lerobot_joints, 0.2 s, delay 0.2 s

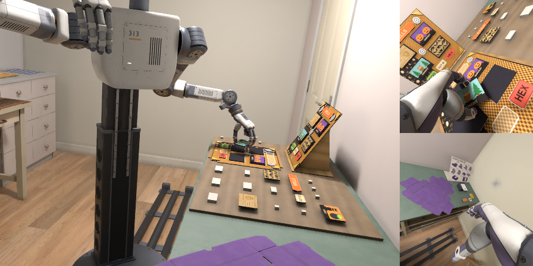R joints 108 66 -76 122 -99 91 -124, 478 -261 478, 0 0 -100, 100 0 0, 96, tips 15 -12 123, 21 106 124, 4 106 125, -13 107 122, -28 104 102. L joints -54 0 63 116 66 -54 -33, 81 542 66, 0 0 -100, -89 -46 0, 57, tips 15 -11 124, 24 -83 125, 6 -83 125, -10 -41 64, -21 -39 58. Torso joints 800. Base. Camera 1285 -484 517, -81 52 -26, 52 85 10
{"right_j1.pos": 107.6, "right_j2.pos": 66.0, "right_j3.pos": -75.9, "right_j4.pos": 122.5, "right_j5.pos": -98.6, "right_j6.pos": 91.0, "right_j7.pos": -124.5, "right_grip.pos": 100, "right_thumb_x.pos": 15.0, "right_thumb_y.pos": -12.1, "right_thumb_z.pos": 123.1, "right_index_x.pos": 21.1, "right_index_y.pos": 105.7, "right_index_z.pos": 124.2, "right_middle_x.pos": 4.0, "right_middle_y.pos": 106.3, "right_middle_z.pos": 125.3, "right_ring_x.pos": -12.5, "right_ring_y.pos": 106.7, "right_ring_z.pos": 121.6, "right_little_x.pos": -28.1, "right_little_y.pos": 104.4, "right_little_z.pos": 102.2, "left_j1.pos": -53.9, "left_j2.pos": 0.3, "left_j3.pos": 63.4, "left_j4.pos": 116.4, "left_j5.pos": 65.8, "left_j6.pos": -54.1, "left_j7.pos": -32.7, "left_grip.pos": 59, "left_thumb_x.pos": 14.9, "left_thumb_y.pos": -11.1, "left_thumb_z.pos": 124.2, "left_index_x.pos": 23.6, "left_index_y.pos": -83.1, "left_index_z.pos": 125.4, "left_middle_x.pos": 6.0, "left_middle_y.pos": -83.0, "left_middle_z.pos": 125.4, "left_ring_x.pos": -9.8, "left_ring_y.pos": -40.9, "left_ring_z.pos": 63.8, "left_little_x.pos": -21.0, "left_little_y.pos": -39.0, "left_little_z.pos": 57.5, "t1.pos": 800.0, "forward.pos": 0.0, "left.pos": 0.0, "turn_left.pos": 0.0}

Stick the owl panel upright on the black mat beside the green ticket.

{"right_j1.pos": 107.7, "right_j2.pos": 65.9, "right_j3.pos": -75.8, "right_j4.pos": 122.3, "right_j5.pos": -98.4, "right_j6.pos": 91.2, "right_j7.pos": -124.6, "right_grip.pos": 100, "right_thumb_x.pos": 14.9, "right_thumb_y.pos": -12.0, "right_thumb_z.pos": 123.1, "right_index_x.pos": 21.1, "right_index_y.pos": 105.6, "right_index_z.pos": 124.2, "right_middle_x.pos": 3.9, "right_middle_y.pos": 106.3, "right_middle_z.pos": 125.3, "right_ring_x.pos": -12.6, "right_ring_y.pos": 106.7, "right_ring_z.pos": 121.6, "right_little_x.pos": -28.2, "right_little_y.pos": 104.3, "right_little_z.pos": 102.2, "left_j1.pos": -57.4, "left_j2.pos": -3.6, "left_j3.pos": 63.2, "left_j4.pos": 115.3, "left_j5.pos": 55.2, "left_j6.pos": -45.5, "left_j7.pos": -11.7, "left_grip.pos": 57, "left_thumb_x.pos": 14.9, "left_thumb_y.pos": -12.7, "left_thumb_z.pos": 124.2, "left_index_x.pos": 23.6, "left_index_y.pos": -82.7, "left_index_z.pos": 125.4, "left_middle_x.pos": 6.1, "left_middle_y.pos": -82.9, "left_middle_z.pos": 125.3, "left_ring_x.pos": -9.9, "left_ring_y.pos": -41.0, "left_ring_z.pos": 63.8, "left_little_x.pos": -20.7, "left_little_y.pos": -39.0, "left_little_z.pos": 57.3, "t1.pos": 798.7, "forward.pos": -0.1, "left.pos": 0.0, "turn_left.pos": 0.0}
